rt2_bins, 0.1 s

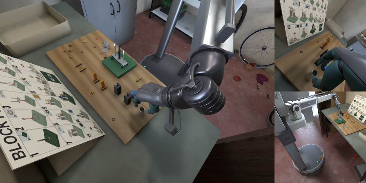R 803 108 903, 0 0 -100, -1 -100 0, 35, tips 15 22 122, 24 73 123, 6 73 123, -8 32 78, -18 32 70. Base. Camera 989 153 1325, -46 -21 -86, -57 82 11

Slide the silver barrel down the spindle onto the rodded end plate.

0 128 128 124 128 128 130 158 128 128 128 128 128 128 128 128 128 128 128 128 128 128 128 128 128 128
